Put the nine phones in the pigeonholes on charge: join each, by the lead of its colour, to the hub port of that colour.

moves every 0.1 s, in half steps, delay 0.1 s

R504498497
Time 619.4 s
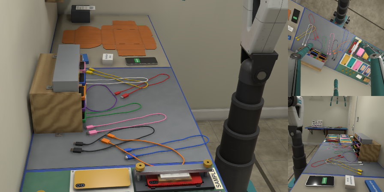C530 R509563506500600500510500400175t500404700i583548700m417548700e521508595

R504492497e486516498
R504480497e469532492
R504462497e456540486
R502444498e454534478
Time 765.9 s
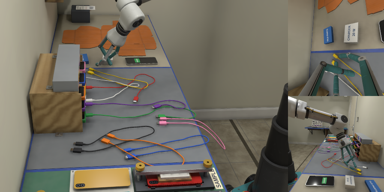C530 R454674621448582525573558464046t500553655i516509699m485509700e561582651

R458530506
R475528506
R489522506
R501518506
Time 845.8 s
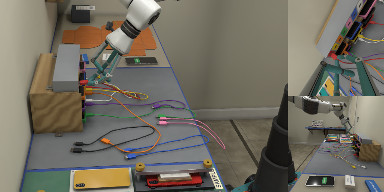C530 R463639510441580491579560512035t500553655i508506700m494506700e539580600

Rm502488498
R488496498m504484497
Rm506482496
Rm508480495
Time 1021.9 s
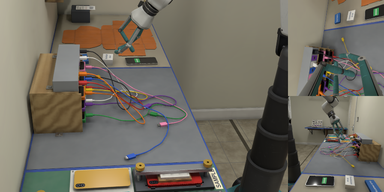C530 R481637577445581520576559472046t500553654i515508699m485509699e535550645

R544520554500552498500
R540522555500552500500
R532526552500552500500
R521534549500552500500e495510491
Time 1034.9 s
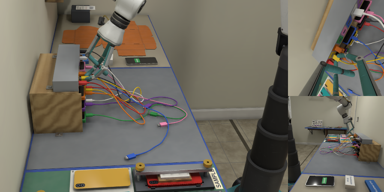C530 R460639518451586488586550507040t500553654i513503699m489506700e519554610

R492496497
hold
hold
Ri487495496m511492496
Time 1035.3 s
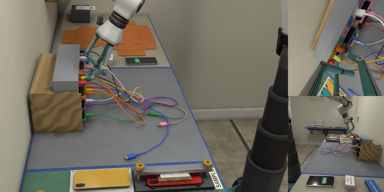C530 R459639518451586488586550507041t500553654i513505700m489509700e519554609

Ri477490490m521485490
hold
Ri477491491m520487491
Ri478494492m520491492
hold
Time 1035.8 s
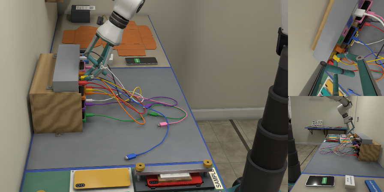C530 R459639518451586488586550507039t500553654i513503699m489505699e519555609

hold
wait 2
Ri476491490m521489490
Ri476492490m522488490
hold
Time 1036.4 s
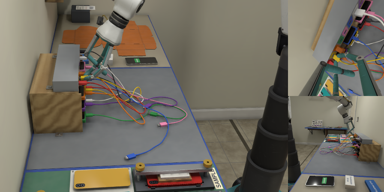C530 R459639518451586488586550507039t500553654i513502698m489505698e519555609

Ri476493491m521490491
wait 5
R492498497
R492500497e500498500
R489500496e500498498
Re500498498
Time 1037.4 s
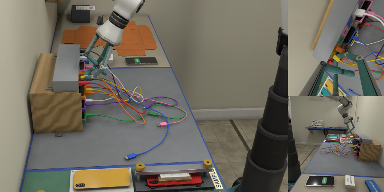C530 R459639518451586488586550507039t500553654i513502698m489504698e519554609

R487498496
R488498498
R488498498
R488498498
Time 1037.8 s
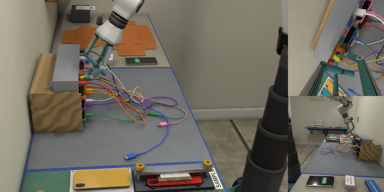C530 R458639518451587488587550507039t500553654i513502698m489505698e518554609

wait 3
R487498496
R485498496
R483498496
hold
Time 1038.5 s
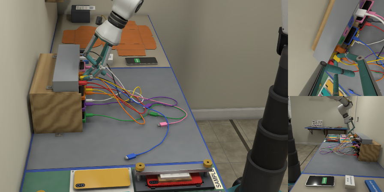C530 R458639517451587488587550507039t500553654i513503698m489506698e518554608

hold
hold
hold
hold
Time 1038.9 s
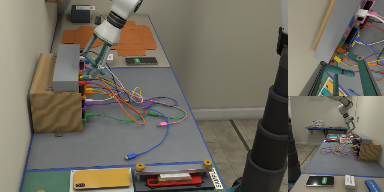C530 R457638517451587488587550507039t500553654i513503698m489505698e518554608

hold
R494500499
R496502499
R500502498
R500502500
R500502500
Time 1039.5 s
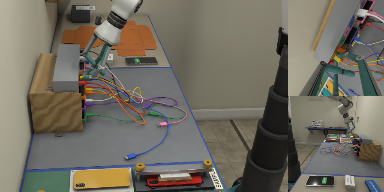C530 R458639517451586488586550507039t500553654i513502698m489504698e518554608

hold
R498500498
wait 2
Ri513507500m487507500
Ri511507499m489507499
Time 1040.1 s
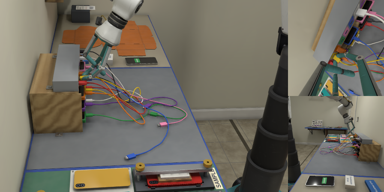C530 R458639518451586488586550507039t500553654i513501698m489503698e518554609

Ri511506498m489506498
Ri517506501m484507501
Ri520505503m481508504
Ri519502505m485505505
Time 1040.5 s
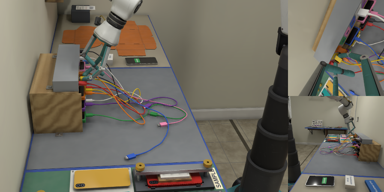C530 R457639517451586488586550507049t500553654i518507695m481507694e518554608

Ri515497504m492503504
Ri513494504m498501505
Ri512492503m502501504
Ri511492503m504502504
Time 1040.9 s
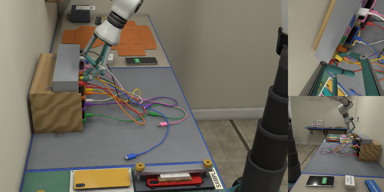C530 R457638516451586487586550507050t500553654i520506697m481505696e518554608

Ri510493503m502506504
Ri510497502m497510504
Ri510502501m491514503
Ri510505499m487515501
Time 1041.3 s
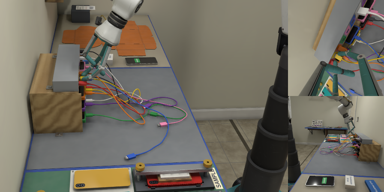C530 R457638516451586487586550506045t500553654i520502699m487505699e518554609

Ri511508498m488513500
Ri512508498m487511500
R507498505i514508501m484511502
R507492503i517506504m482509504
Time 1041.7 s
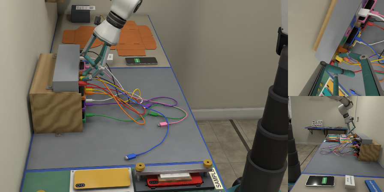C530 R457638517451586487586550506048t500553654i518507695m483509695e518554609

R508486503i515500504m484505504
R509484505i513494504m489500504
R517488504i505492503m496495504
R521492505i495494503m507492502
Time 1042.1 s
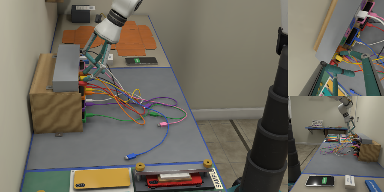C530 R457637517451586488586550507062t500553654i528505698m471511699e518553609

R529498504502498512500i489499500m510493501
R533506505504496526500i490506499
R533518501505494536500i494508499
R526526500506492540500e500510500
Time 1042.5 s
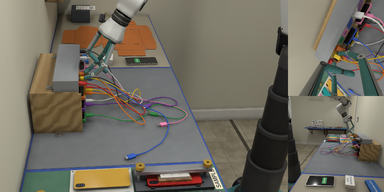C530 R460636518447584488584554508050t500553654i520503699m479503701e519553611

R516524498504494530500i499503500e499512494
R510520499503496520500
hold
Ri500501500
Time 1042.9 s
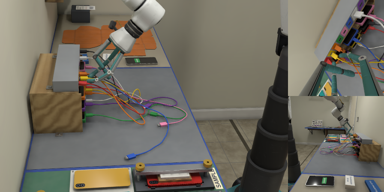C530 R462640518434574488573567512049t500553654i518509699m480503701e519555610

R504500499
hold
hold
R504496501
R505494503
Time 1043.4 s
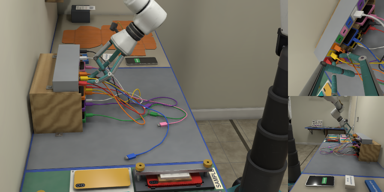C530 R462641518433573489572568512049t500553654i517510699m480503701e519555610

hold
hold
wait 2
Ri498499500m504503500
Rm505505499
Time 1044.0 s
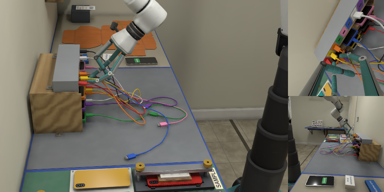C530 R462640519433573489572568512049t500553654i517510699m480503701e519555610

hold
Rm501503499
hold
hold
hold
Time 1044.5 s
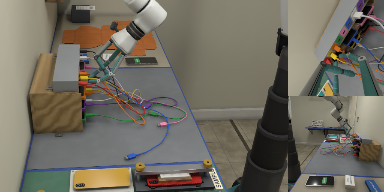C530 R462640519433573489572568512046t500553654i515509699m485509700e519555610

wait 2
Ri490494500m510494499
hold
Rm507496500
Ri494497500m506497500
Ri492496498m507495499
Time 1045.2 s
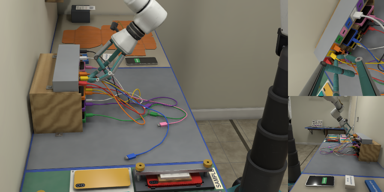C530 R462640519433573489572568512035t500553654i508505700m492505700e519555610

Ri490494497m509494498
R500496500i488493496m511492497
Ri486493494m512492495
Ri484493493m513492493
hold
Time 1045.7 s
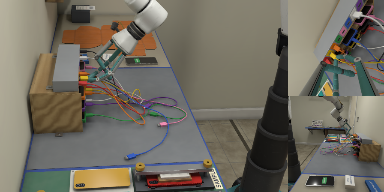C530 R463640519433574489572568512033t500553654i507503701m493503701e519555610

hold
hold
R498494498501502496500
R495490497501504492500
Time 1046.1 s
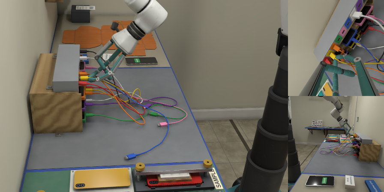C530 R463640519433574489573568512032t500553654i507502700m492502700e519555610

R495488495502504488500
R495488493502504486500
R493488493
R489488496
